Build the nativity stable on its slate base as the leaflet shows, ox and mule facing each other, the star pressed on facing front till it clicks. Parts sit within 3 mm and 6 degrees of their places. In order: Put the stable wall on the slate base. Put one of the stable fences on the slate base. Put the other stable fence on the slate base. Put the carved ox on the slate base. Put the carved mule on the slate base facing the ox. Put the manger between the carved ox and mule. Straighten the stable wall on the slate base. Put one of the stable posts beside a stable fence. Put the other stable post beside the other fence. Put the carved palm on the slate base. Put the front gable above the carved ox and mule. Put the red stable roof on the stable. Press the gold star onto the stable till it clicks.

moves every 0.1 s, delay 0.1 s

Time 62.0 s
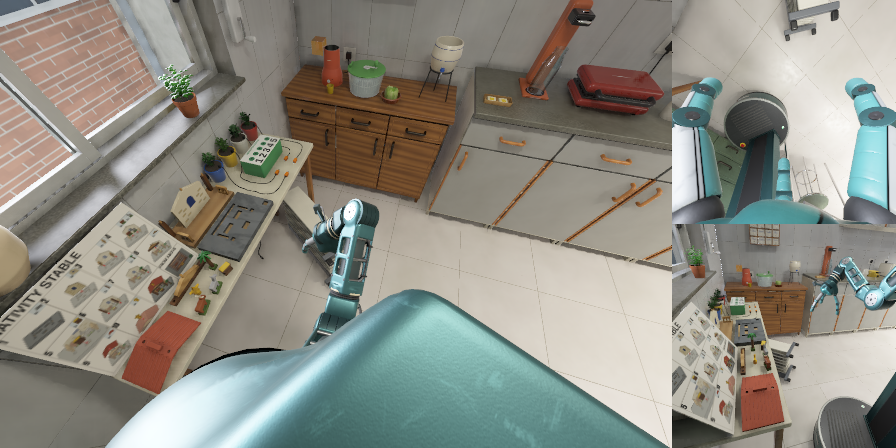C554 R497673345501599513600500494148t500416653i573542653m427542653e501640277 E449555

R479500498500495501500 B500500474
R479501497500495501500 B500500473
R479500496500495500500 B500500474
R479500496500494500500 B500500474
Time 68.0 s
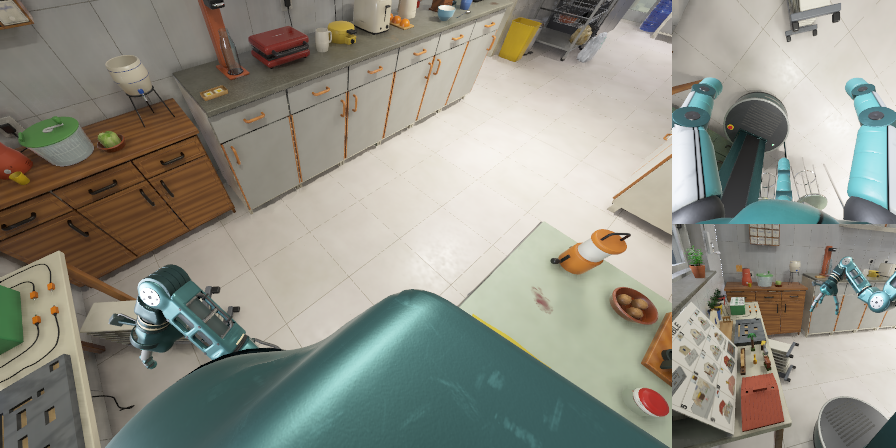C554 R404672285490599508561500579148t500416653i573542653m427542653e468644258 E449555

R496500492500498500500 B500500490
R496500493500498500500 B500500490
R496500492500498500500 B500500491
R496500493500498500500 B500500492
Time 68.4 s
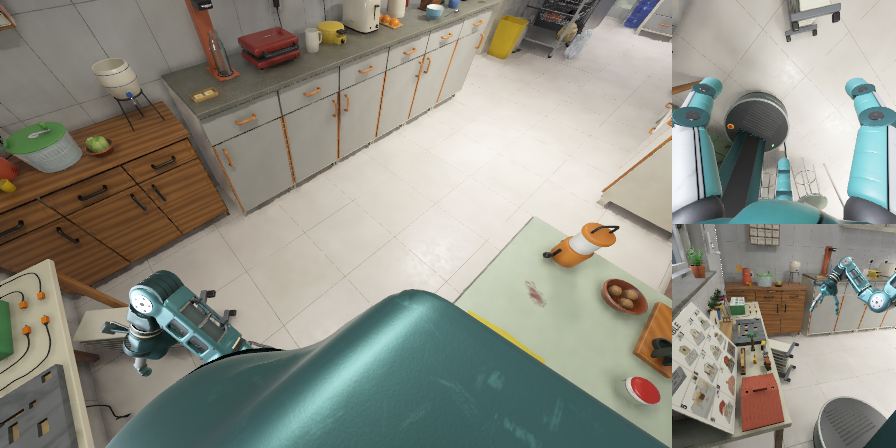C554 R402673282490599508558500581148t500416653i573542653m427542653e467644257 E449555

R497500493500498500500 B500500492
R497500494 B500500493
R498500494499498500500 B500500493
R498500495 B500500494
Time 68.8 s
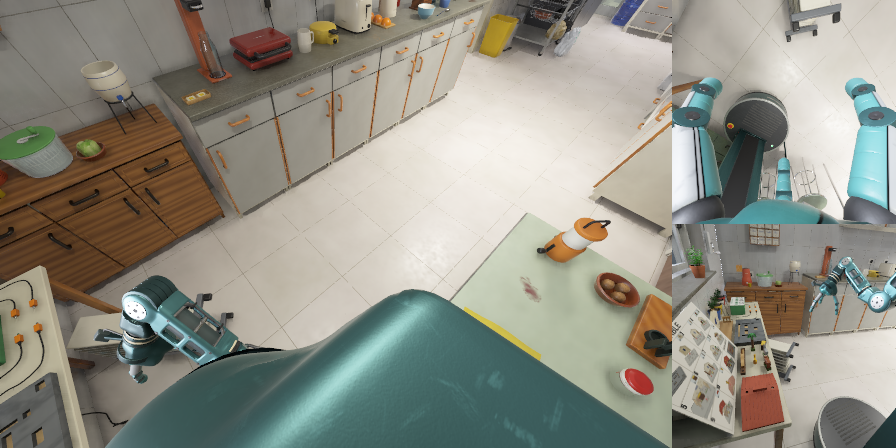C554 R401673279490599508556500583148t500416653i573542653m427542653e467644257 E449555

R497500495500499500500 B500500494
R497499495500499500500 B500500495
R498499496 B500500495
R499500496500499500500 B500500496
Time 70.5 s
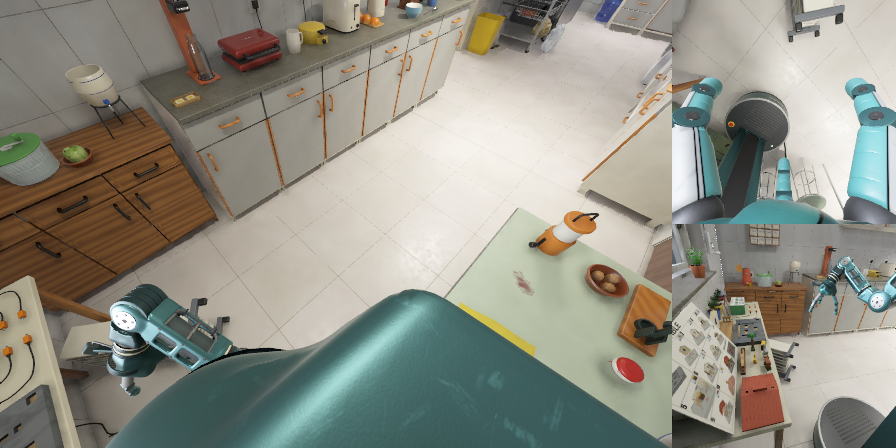C554 R399672274489599506552500585148t500416653i573542653m427542653e466644255 E449555

R506501505500512505500t500512500i490494500m510494500
R508502507500516506500t500511500i490494500m510494500
R508502508500518507500t500509500i491495500m509495500
R508502507500518507500t500506500i491495500m509495500
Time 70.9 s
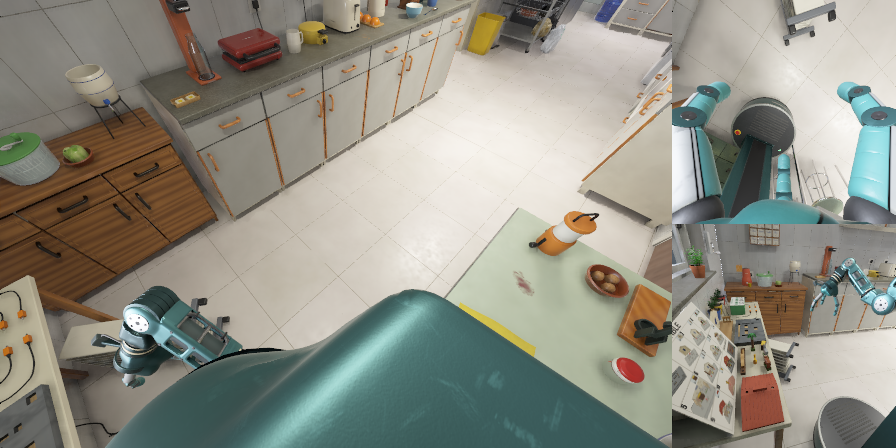C554 R401673276485599508564503577130t500426653i564537653m436537653e471646253 E449555

R508502507499518507500t500505500i491495500m509495500
R507502508499518507500t500505500i491495500m509495500
R507502508499518506500t500507500i491495500m509495500
R508502508498518506500t500508500i490495500m510495500
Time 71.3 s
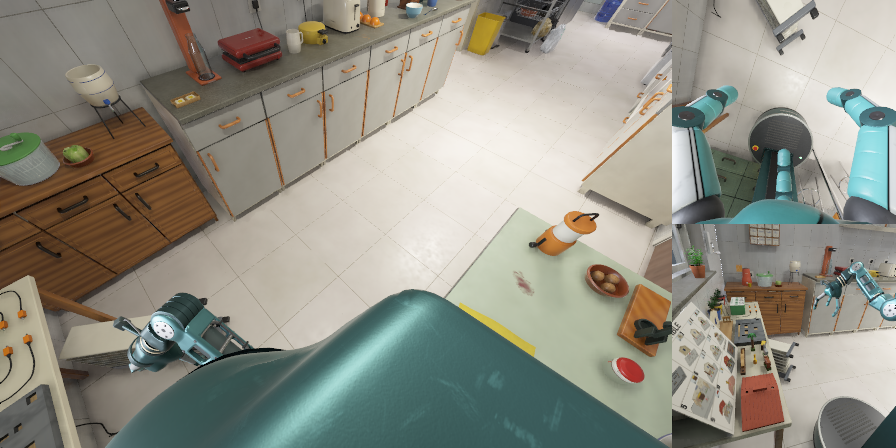C554 R404674279478597512582512557110t500434653i554531653m446531653e480648248 E449555

R508502507498518506500t500508500i490494500m510494500
R508502507497518506500t500508500i490494500m510494500
R508503507497518506500t500508500i490494500m510494500
R508503508497518506500t500508500i491495500m509495500
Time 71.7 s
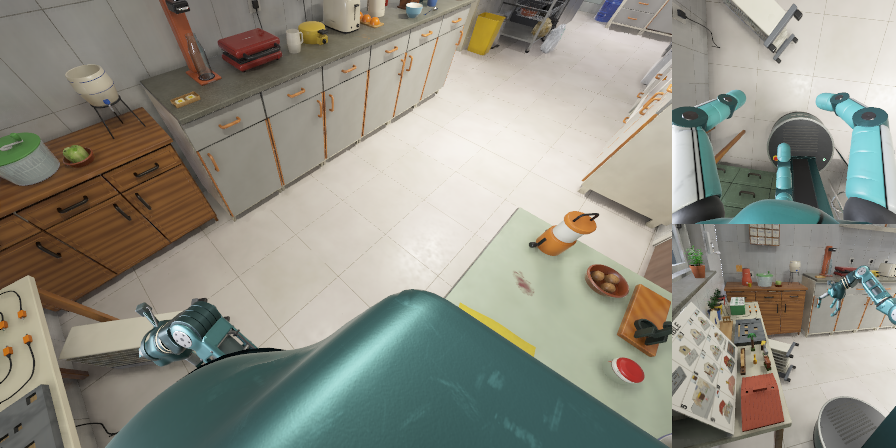C554 R407675282473595515592521533086t500443653i542524653m458524653e487649243 E449555

R508502508497518505500t500508500i495497500m505497500
R508502508497518505500t500512500i497498500m503498500
R507502508497517506500t500501499i498499499m502499499
R507502507497516505500t500507499i488493497m512493497
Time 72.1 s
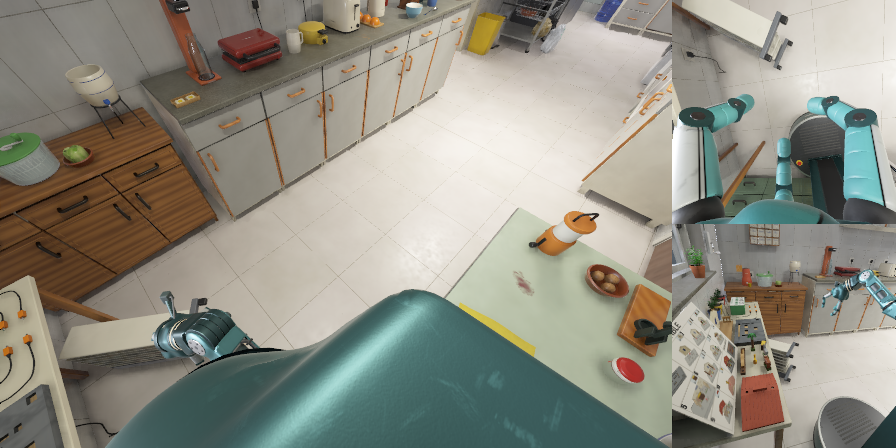C554 R410676286470594518595529506067t500454653i535520653m466520653e493649239 E449555

R506502506497515504500t500503500i499500500m501500500
R505502504497511503500t500505500
R503501503498507503500t500503500i505503501
R502500502499504501500
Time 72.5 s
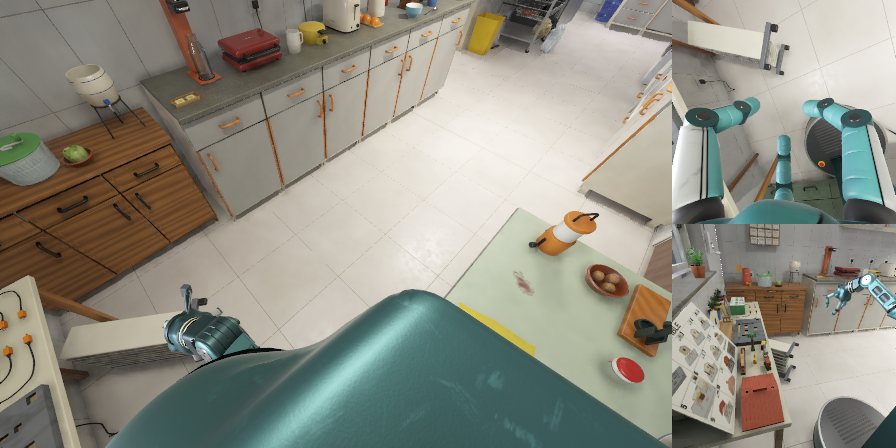C554 R413676288468593520592535485057t500460652i531518652m469518652e497649236 E449555

R501500501500502500500
hold
hold
hold
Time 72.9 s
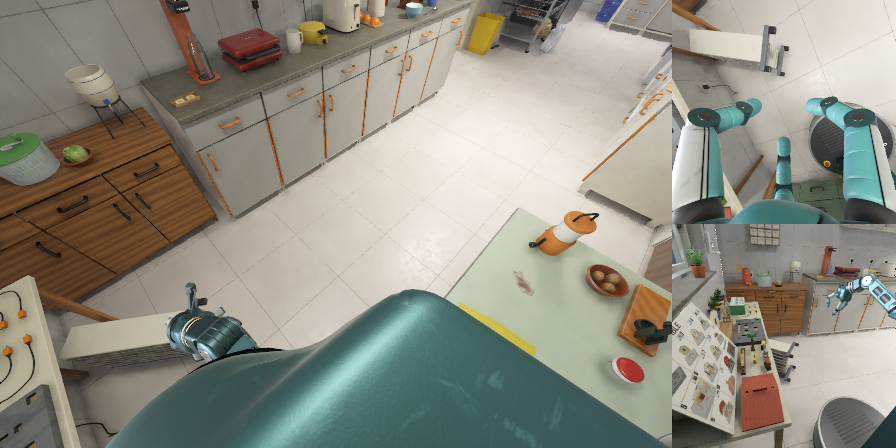C554 R413676289467592520591536481060t500461652i533519652m467519653e498649236 E449555

B503500505
B509500513
B517500524
B524501534
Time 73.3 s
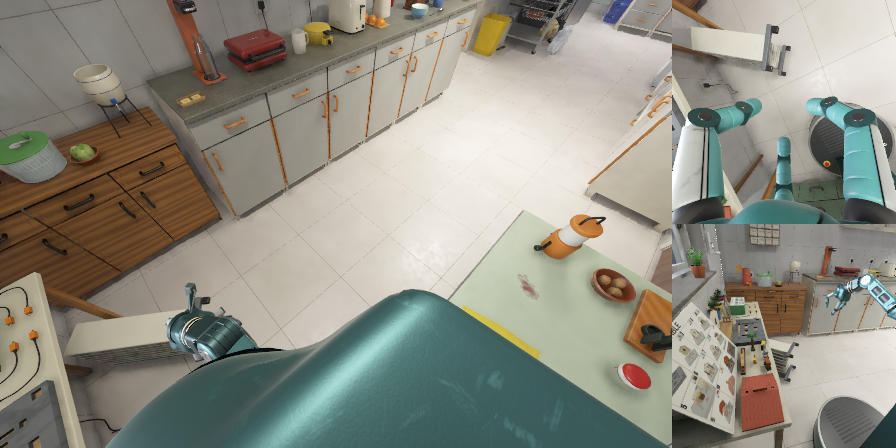C554 R413676289467592520591537481060t500461652i533519652m467519653e498649236 E449555

R497502501 B530501544
B535502551
B540502558
B545503565
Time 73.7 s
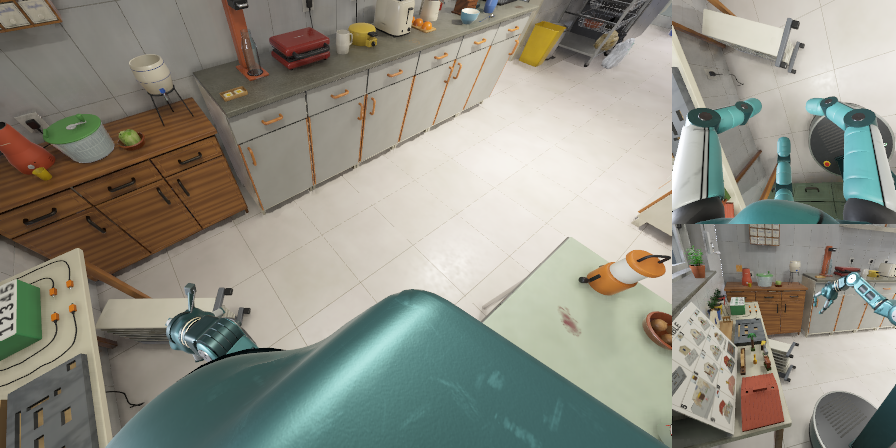C555 R413676289467592520591536481060t500461652i533519652m467519653e500649234 E449555

B549503571
B552504575
B555504579
R499500499 B557504581
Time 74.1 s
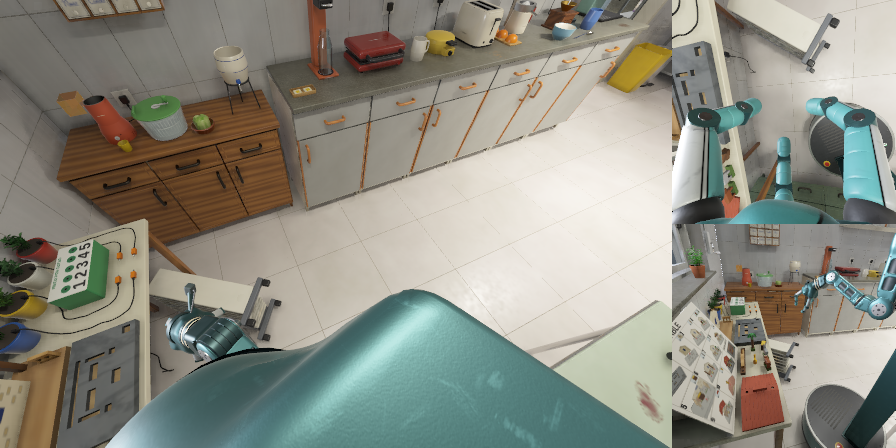C555 R413676289467592520591536481060t500461652i533519652m467519653e500649234 E449555

B557504581
B557505583
B555505581
B553504576
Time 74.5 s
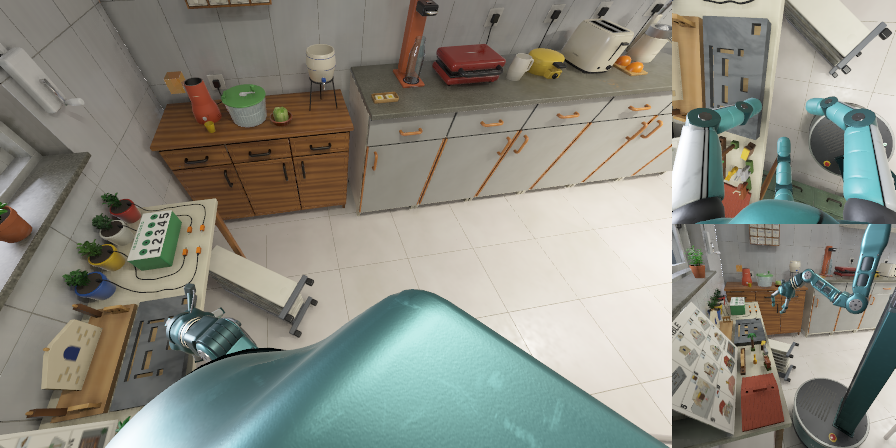C555 R413676289467592520591536481060t500461652i533519652m467519653e500649234 E449555

B551504571
B548504568
B543503562
B539503554
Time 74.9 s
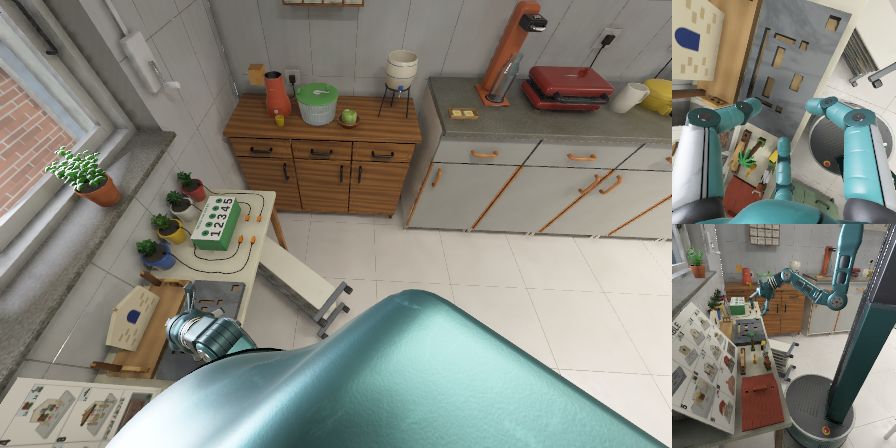C555 R413676289468592520591536481060t500461652i533519652m467519653e500649234 E449555

B533502547
B527502538
R501499500 B521501528
B514501519
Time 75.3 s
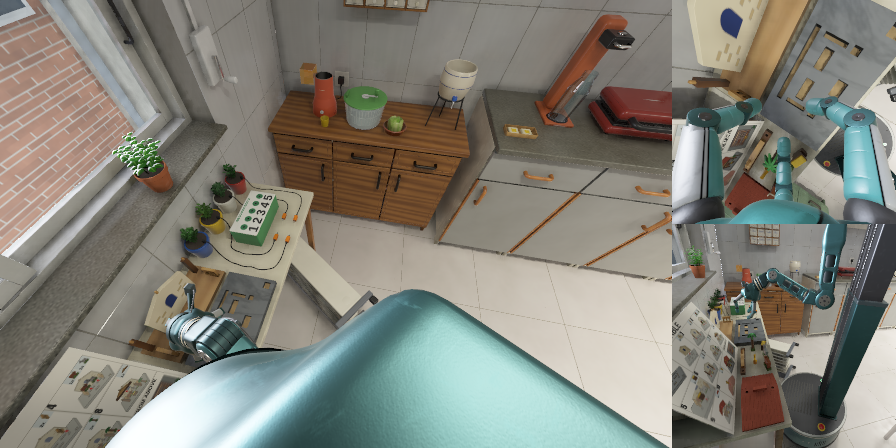C555 R413677289468592520591536481060t500461652i533519652m467519653e500649235 E449555

B507501510
R502499500
hold
hold
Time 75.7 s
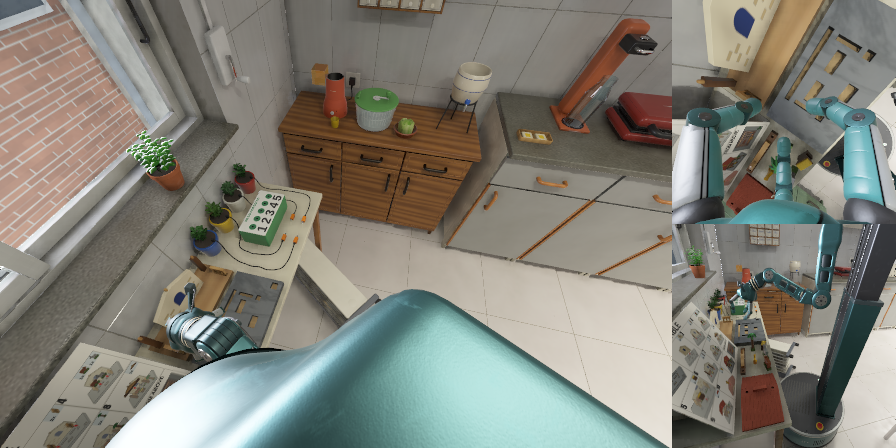C555 R413676289468592520591536481060t500461652i533519652m467519653e498649235 E449555

hold
hold
hold
hold
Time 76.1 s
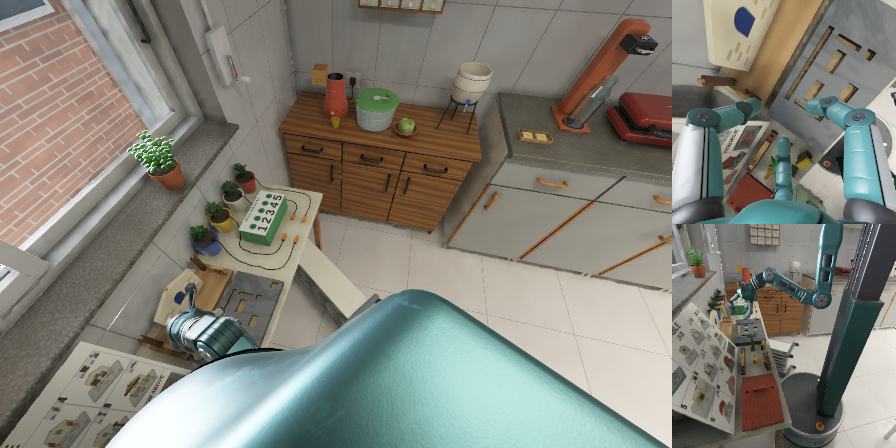C555 R413676289467592520591536481060t500461652i533519652m467519653e498649235 E449555

hold
B500500500 E502500
E517497
E543493
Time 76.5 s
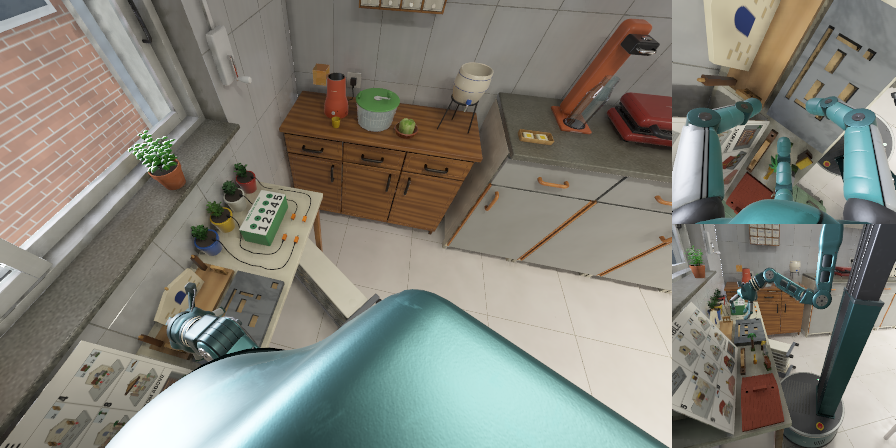C554 R413676290468592520591536480060t500461652i533519652m467519653e498649236 E449555

E576488
E608483
E634480
E651477
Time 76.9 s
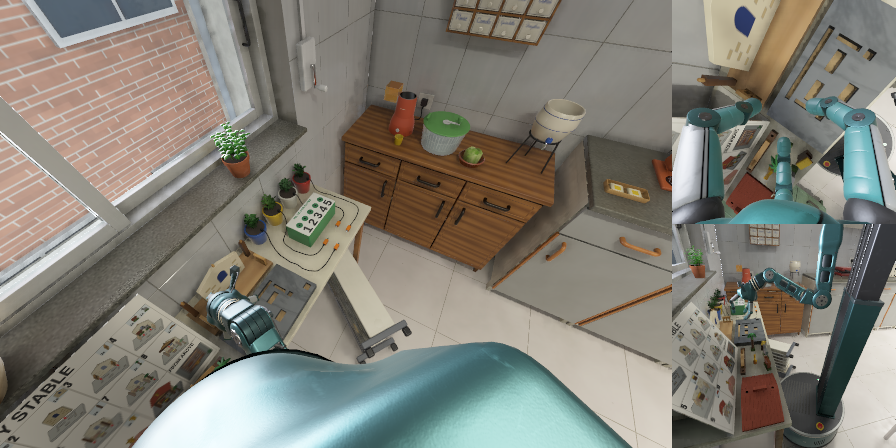C551 R436677314476592530580536452060t500461652i533519652m467519653e499650236 E468552

E656476
E651477
E636479
E610483
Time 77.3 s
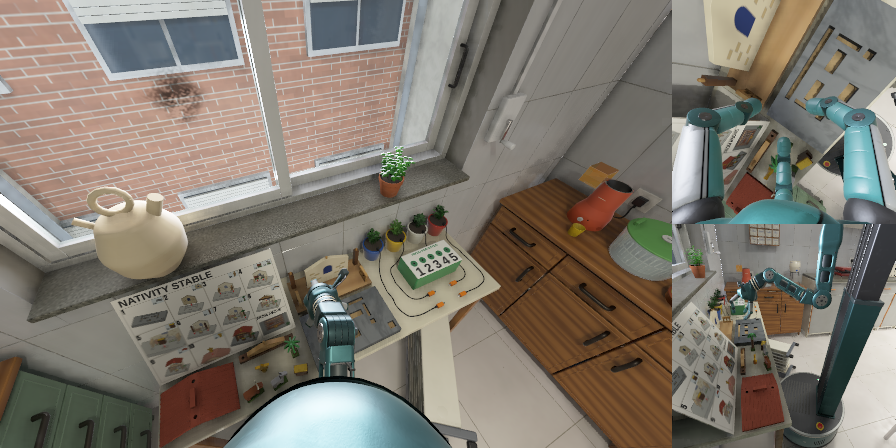C546 R500679336499592538534536413060t500461652i533519652m467519653e502652235 E505546

E578488
hold
hold
hold
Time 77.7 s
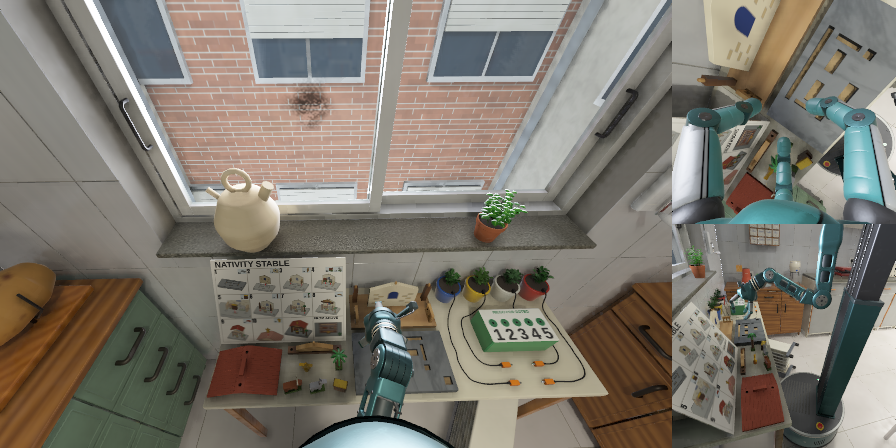C543 R534680330511592537505536407060t500461652i533519652m467519653e504653234 E524543

hold
hold
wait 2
R505499510t500504500i496498500m504498500
R511498522t500510500i491495500m509495500
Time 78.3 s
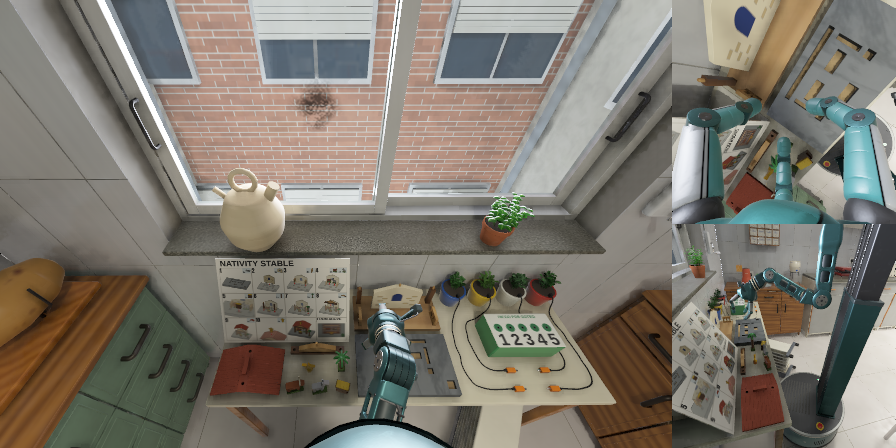C543 R535680330512592536503536407060t500461652i533519652m467519653e504653234 E525543

R517497534t500511500i490494500m510494500
R521497542t500507498i491495497m510495497
R524496547500500501500t500501500i499499500m502499500
R524495547498500503500t500502500i497498499m504498499
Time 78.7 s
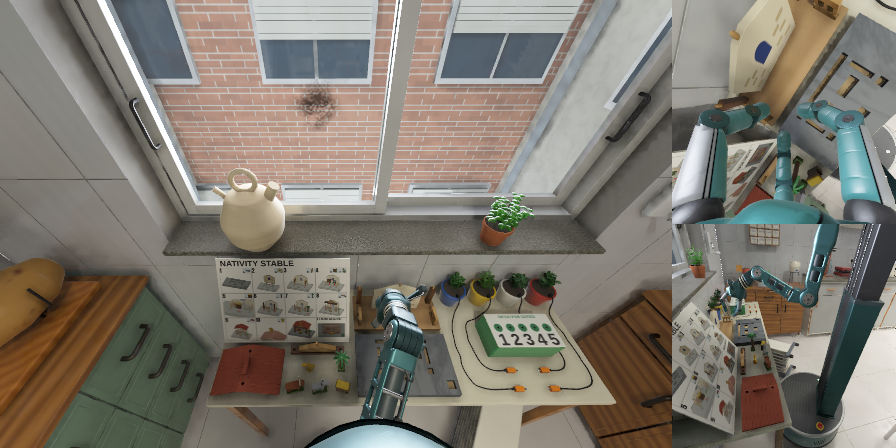C543 R543679345511593536503536407036t500472651i523513651m478513651e510653248 E525543

R522495542496500505500t500511497i487492495m514492495
R518495537495499505500t500500501i500500501m500500501
R514496528496499505500t500503499i497498499m503498499
R511497521496499504500t500495502i507504503m492505503
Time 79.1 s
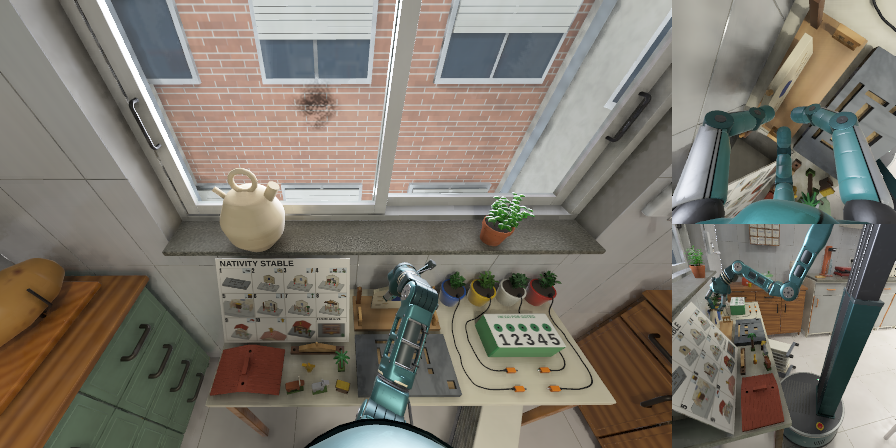C543 R551677362505595530502530405025t500477651i517510650m483510651e520647269 E525543

R508498514497500503500t500498501
R505498509498500502500
R502500505
R501500503500500501500
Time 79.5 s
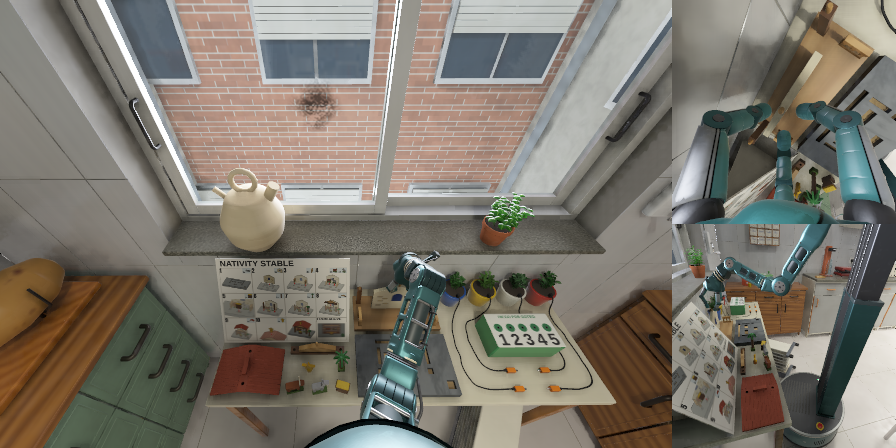C543 R554677368500596526501526404035t500474652i522513652m478513652e525643278 E525543

hold
hold
hold
R500509500
R500519500
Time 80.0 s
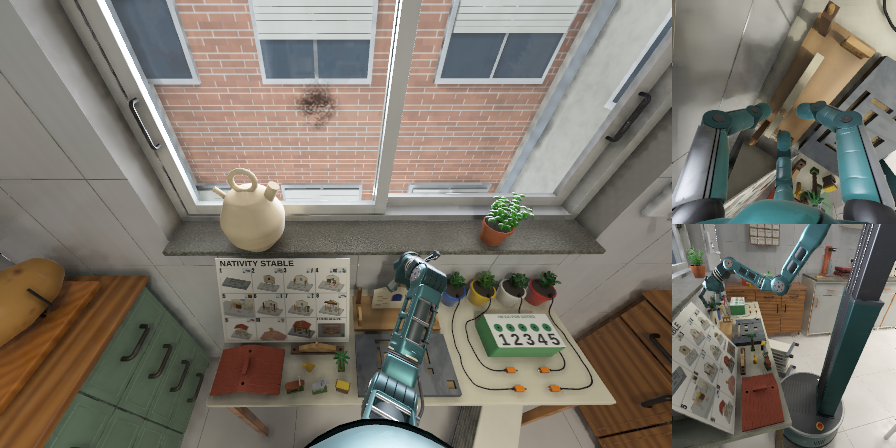C543 R554677368500596526501526404036t500474652i522513652m477513652e526642279 E525543

R500524499
R500524500
R500524500
R500522500
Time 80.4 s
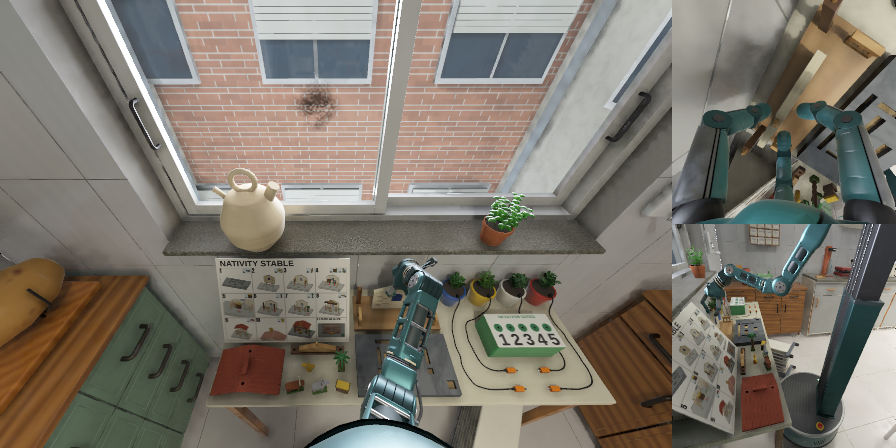C543 R554686368500597526501526403036t500474652i523513652m477513652e525643278 E525543

R500521500
R500520500
R500515500
R500509500
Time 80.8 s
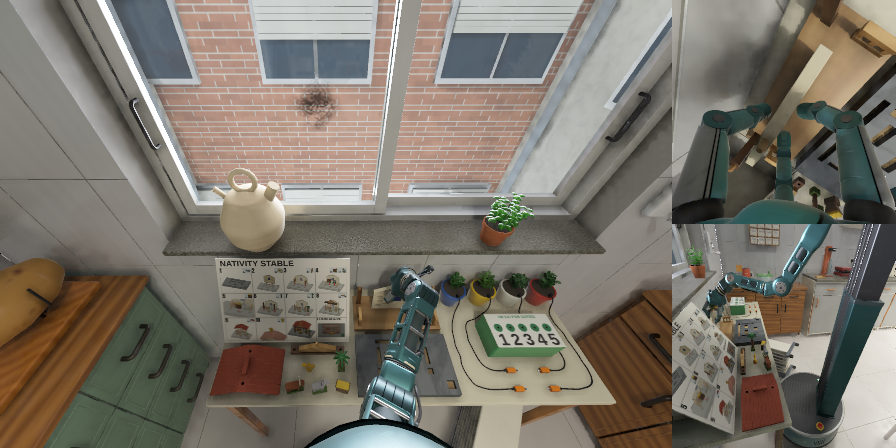C543 R554695368500597526501526403036t500474652i523513652m477513652e525643277 E525543

R500504500
hold
hold
Rt500503500i498499500m502499500
Rt500505500i496498500m504498500
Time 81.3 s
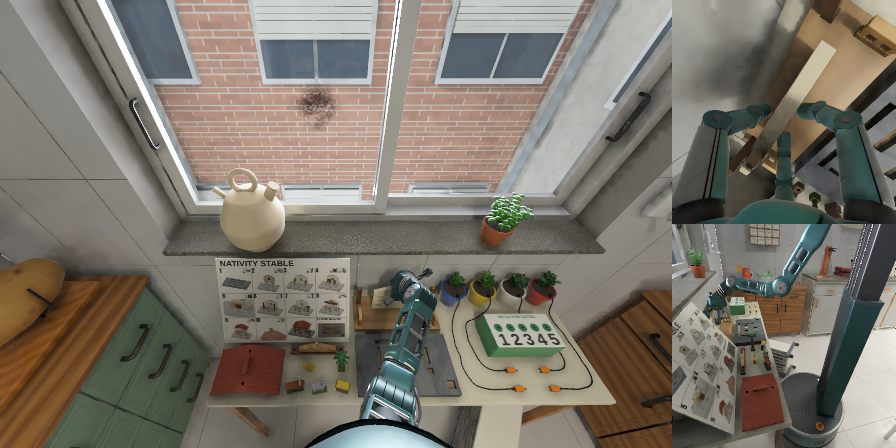C543 R554698368500596526501526404036t500474652i522513652m477513652e525643277 E525543

Rt500505500
Rt500505500i496498500m504497500
Rt500505500i496498500m504497500
Rt500505500i496498500m504497500
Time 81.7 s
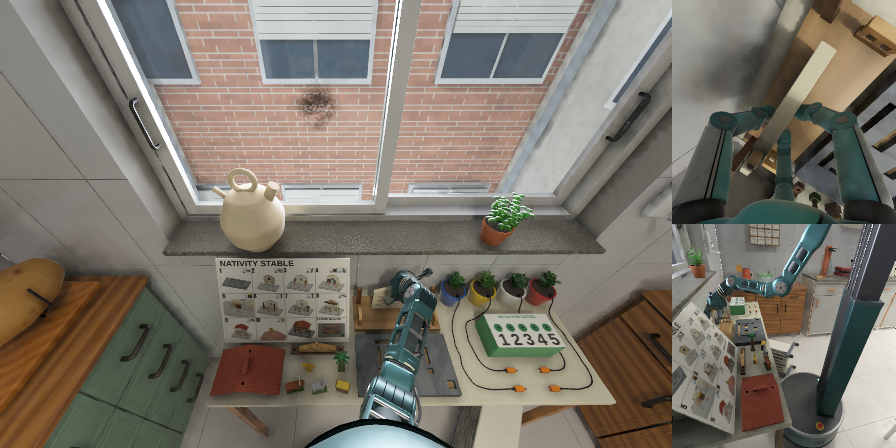C543 R554698368500596526501526404025t500480652i518511652m481511653e525643277 E525543

Rt500505500i496498500m505497500
Rt500500499i496498500m505497500
Rt500500499i496498500m505497499
Rt500500499i495497500m506497499
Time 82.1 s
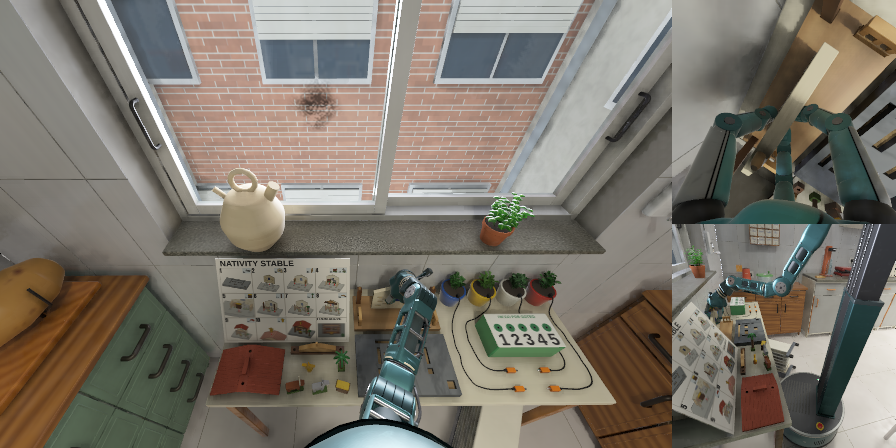C543 R554698368500596526501526404019t500481653i515509653m485508653e525643277 E525543

Ri495497500m506497499
Rt500501500i495497500
Ri494497499m506497499
Ri494497499m506497499
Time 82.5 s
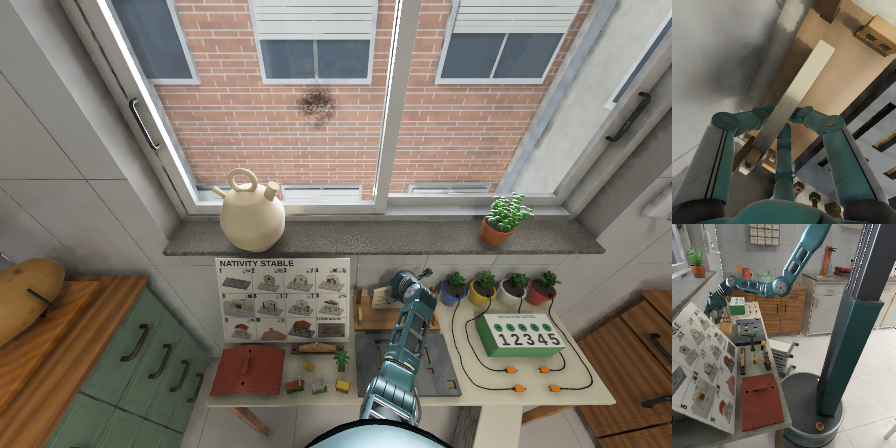C543 R554698368500596526501526404014t500479653i511506653m489506653e525643277 E525543

Ri494497499m506497499
Rt500504498i497498498m503498498
Rt500515493i486492490m514492490
Rt500525487i475485479m525485479
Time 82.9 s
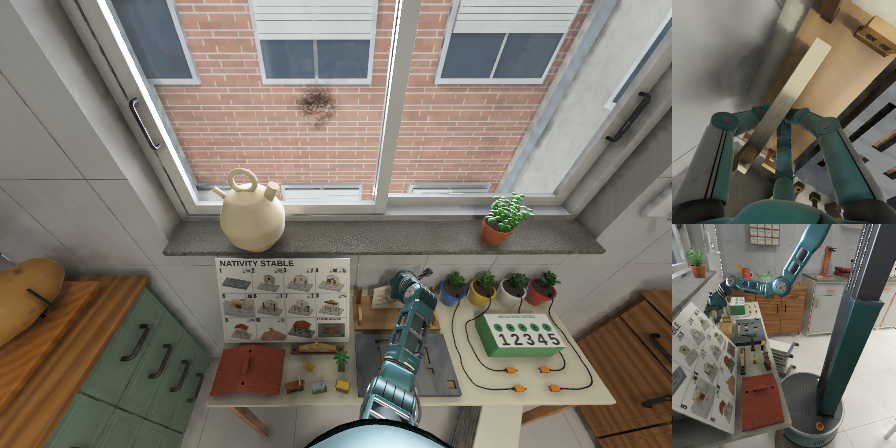C543 R554698368500597526501526403010t500478654i508505653m492505653e525643277 E525543

R500499500t500532482i468482471m532482471
R500492501m530483473
R500486501t500531482i470483473
R500485502
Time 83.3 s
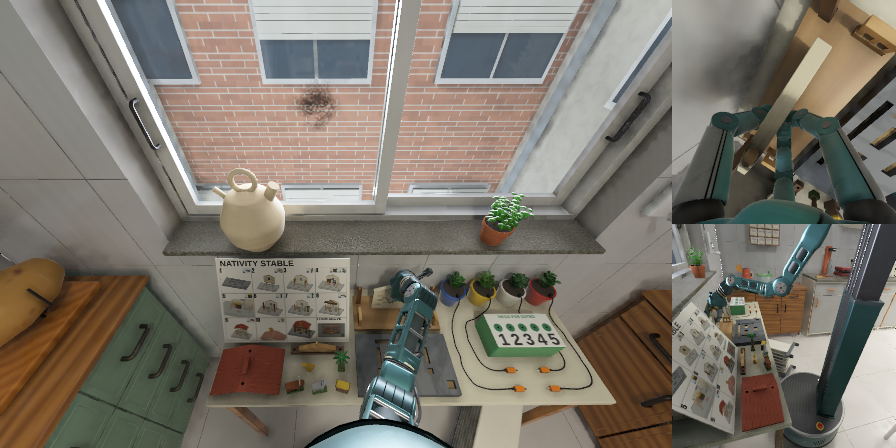C543 R554696368500597526501526403006t500479653i505503651m495503651e525643277 E525543

R500488501
hold
hold
R500499500
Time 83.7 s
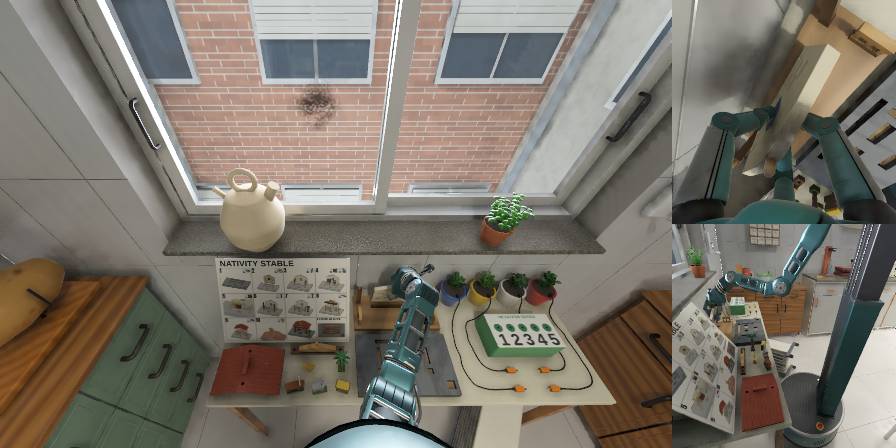C543 R554692368500597526501526403004t500481653i505503651m495503651e525643277 E525543

hold
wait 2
R500494488502501498500
R500490474504502496500
R499490458504503495500
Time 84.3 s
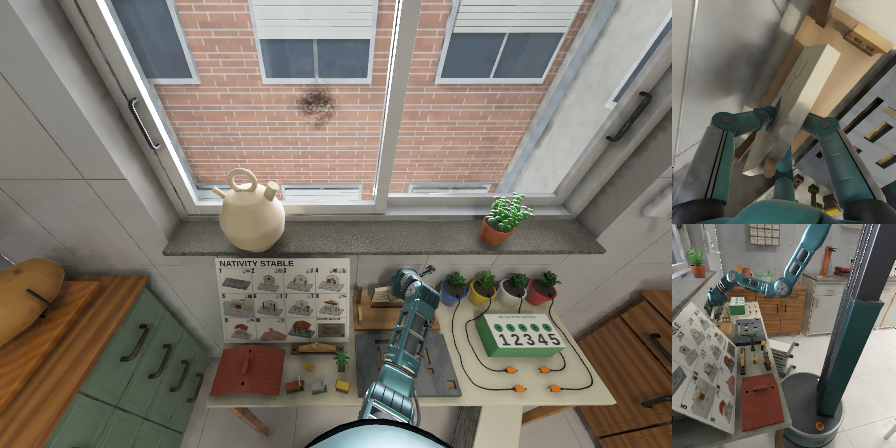C543 R554691365502596528500528404004t500481653i505503651m495503651e524644275 E525543

R499491449502503495500
R500496448498501499500
R501501454494499502500
R501505465492498504500
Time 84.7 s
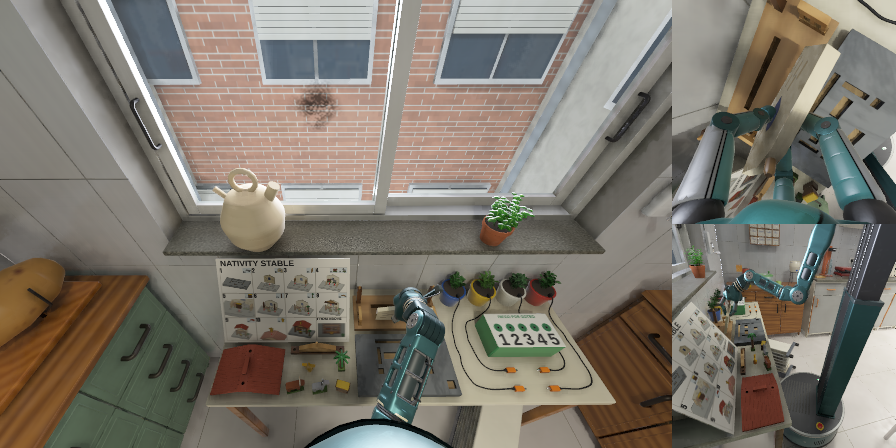C543 R555688345506595529499529404004t500481653i505503651m495503651e517651258 E525543

R501507474492498504500
R501507482494498503500
R500505488496499502500
R500502493
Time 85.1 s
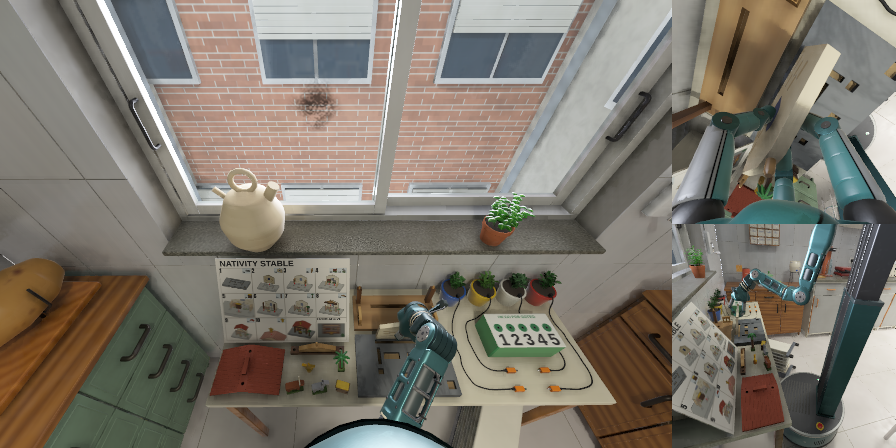C543 R555691334501598520501520402004t500481653i505503651m495503651e516652253 E525543

R500501497498499501500
hold
R501500500500500500500
hold
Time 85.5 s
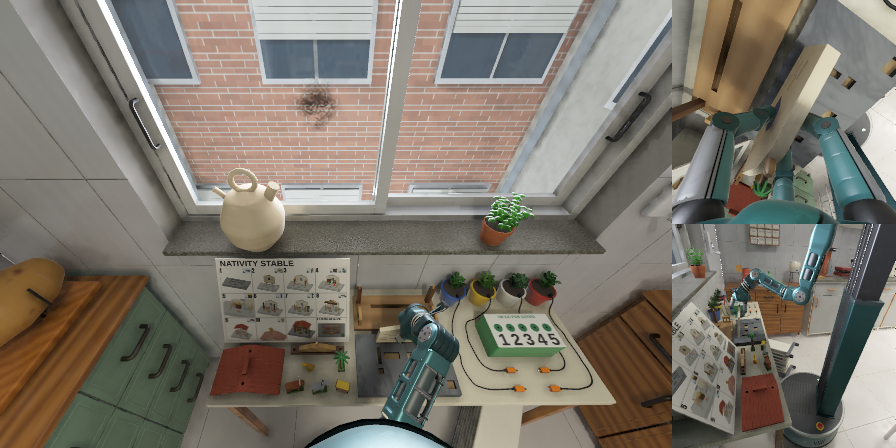C543 R555692333500598518501518402004t500481652i505503651m495503651e516652253 E525543

hold
R500501500
R500503500
R500503500
